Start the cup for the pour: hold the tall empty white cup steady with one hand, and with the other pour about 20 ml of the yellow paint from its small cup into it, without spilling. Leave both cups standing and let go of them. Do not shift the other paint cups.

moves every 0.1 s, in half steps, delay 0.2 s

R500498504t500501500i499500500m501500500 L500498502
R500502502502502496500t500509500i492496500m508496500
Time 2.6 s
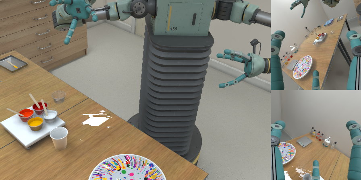C537 R449599484491507401403522510142t500418647i571541647m429541647e419639583 L590641496401507509510508599142t500582647i571459647m429459647e687624548

R500512502503504488500t500512500i490494500m510494500
R498528498509508471500t500511500i491494500m509494500
R493550495515514454500t500508499i491495499m509495499
R489566491519520439500t500506500i491495500m509495500
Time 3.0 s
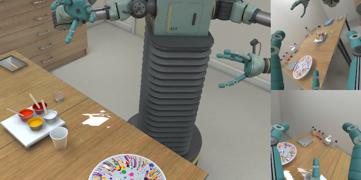C537 R449603484489512401407533514122t500431647i560534647m440534647e419640583 L590641496401507509510508599142t500582647i571459647m429459647e687624548

R487578491520524431500t500505500i491495500m509495500
R487582489522528427500t500506500i492495500m508495500
R487584489524530427500t500507500i496498500m504498500
R487584489522532427500t500508500i497498500m503498500
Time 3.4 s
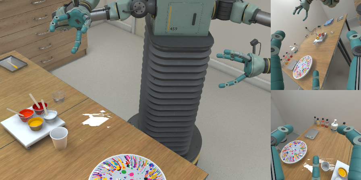C537 R446618481483532407433566534101t500439647i549528647m451528647e419640581 L590641496401507509510508599142t500582647i571459647m429459647e687624548

R487584489522534427500t500500501i494497500m506497500e506508481
R487586487520538429500t500510500i480488498m520488498e501494490
R485584488520542431500t500502500i500499500m501500500e501488488
R485584490521546435500t500504499i499499500m501499500e505498477 L502498504
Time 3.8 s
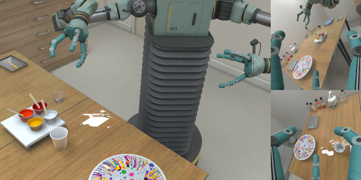C537 R444633479483550415473581553086t500444647i542524647m458524647e420640578 L590641496401507509510508599142t500582647i571459647m429459647e687623548

R487584489521550437500t500498499i510506500m490506500e510508467
R487584489522554441500m494503500e512514464
R487586487520556443500t500499500e516514460
R487584487520560447500i502501500e516516460
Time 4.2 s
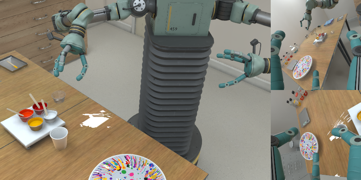C537 R440652476482570431532570564091t500446646i546526646m454526647e421640574 L590641496401507509510508599142t500582647i571459647m429459647e687624549

R487586487520562449500e517516458
R487584487521566453500e519514456
R488586487519568458500e521512453
R488584487520570462500e522506449
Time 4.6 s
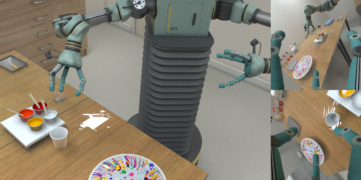C537 R437670474483584449575545549092t500446646i547527646m453527647e423643567 L590641496401507509510508599142t500582647i571459647m429459647e687624548

R487584487522570463500e524506449
R486582485520566466500e526508449
R486582485519560470500e529516452
R488570487512544479500e526520461
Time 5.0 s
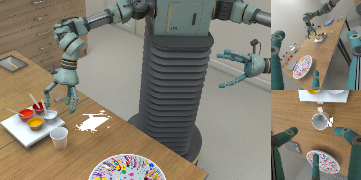C537 R435687471486594469597519514092t500446646i547527646m453527647e427644559 L590641496401507509510508599142t500582647i571459647m429459647e687623549

R493550491507524489500e519518476
R496528496
hold
hold
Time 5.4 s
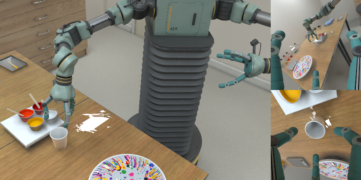C537 R433696470489596475599512499092t500446646i547527646m453527647e431647554 L590641496401507509510508599142t500582647i571459647m429459647e687623549

R502496502
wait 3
R502494504
R502492504
hold
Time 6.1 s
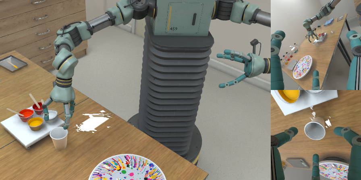C537 R433696470488596475599512500092t500446646i547527646m453527647e431647554 L590641496401507509510508599142t500582647i571459647m429459647e687623549

hold
hold
R500504500t500504500i497498500m503499500
R498516498i495497500m505497500
R495534492t500503500i497499500m503499500
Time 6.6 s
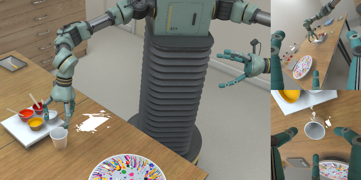C537 R433696470488596475599512500092t500446646i547527646m453527647e431647554 L590641496401507509510508599142t500582647i571459647m429459647e687623549

R490550487t500503500i496498500m504498500
R490558485500502498500t500501500i500501500m499500500
R492558487t500499500i501500500m499500500
R495550492t500499500
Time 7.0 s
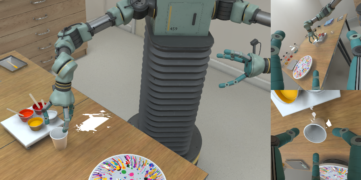C537 R432705467489596475599511500082t500451647i542525647m458525647e433651552 L590641496401507509510508599142t500582647i571459647m429459647e687623549

R498540496i501500500
R498526500
R500516500
hold
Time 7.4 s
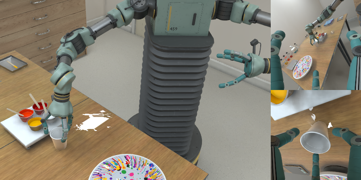C537 R431714466489596475599511499085t500450647i544525646m457525647e435655551 L590641496401507509510508599142t500582647i571459647m429459647e687623549

hold
hold
Rt500508500i493496500m507496500
Rt500512500i489494500m510494500
Rt500512500m510494500
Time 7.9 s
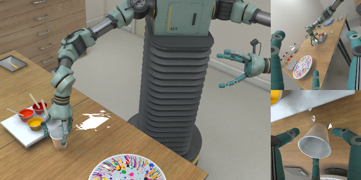C537 R431715465489596475599511499082t500451647i543524647m458524647e436656551 L590641496401507509510508599142t500582647i571459647m429459647e687623549

Rt500511500i490494500m510494500
Rt500503499i496498499m504498499
Rt500503499i495497499m506497498
hold
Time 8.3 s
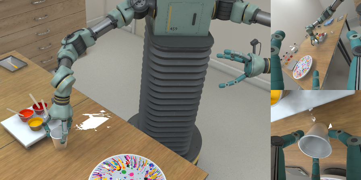C537 R431715465489596475599511499063t500462647i535520647m465520647e436656551 L590641496401507509510508599142t500582647i571459647m429459647e687623549

Rm505497499
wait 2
R502494502
R502486502
R502476502
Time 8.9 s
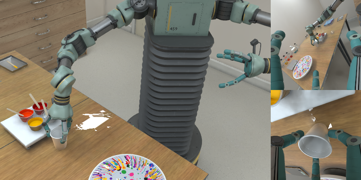C537 R431715465489596475599511499063t500461647i535520647m466520646e436656551 L590641496401507509510508599142t500582647i571459647m429459647e687623549

R500464502
R500462504
R500466504
R502478504
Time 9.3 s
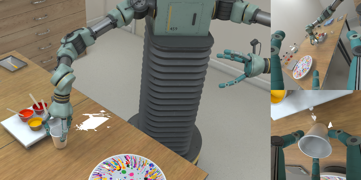C537 R431710465489596475599511499063t500461647i535520647m466520646e435653551 L590641496401507509510508599142t500582647i571459647m429459647e687623549

hold
hold
hold
R511496507
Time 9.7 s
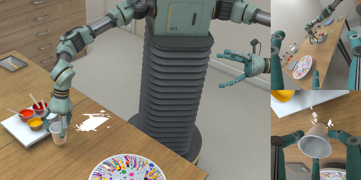C537 R431707466489596475599511499063t500461647i535520647m466520646e434652551 L590641496401507509510508599142t500582647i571459647m429459647e687623549

R526496515500498500500
R552498530
R575498542500496500500
R594498552500496500500
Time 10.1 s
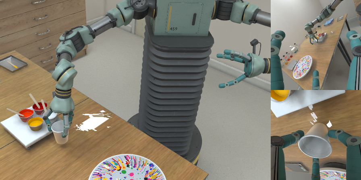C537 R435707468489596475599511500063t500461647i535520647m466520646e433652553 L590641496401507509510508599142t500582647i571459647m429459647e687623549

R603498557502494498500
R607498560502494498500
R609498560502494498500
R607498558
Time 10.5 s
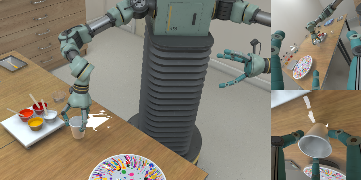C537 R453707478490596475599511503063t500461647i535520647m466520646e431653557 L590641496401507509510508599142t500582647i571459647m429459647e687623549

R605500557502496498500e511508487
R597512554502496498500e514514484
R580522545502496498500e516518484
R550532529
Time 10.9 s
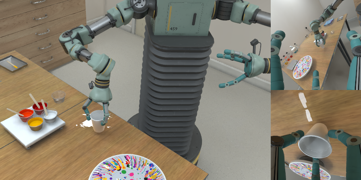C537 R475709489492596475599510506063t500461647i535520647m466520646e432655556 L590641496401507509510508599142t500582647i571459647m429459647e687623549

R521532512500498500500
R504524504
R498514502
hold
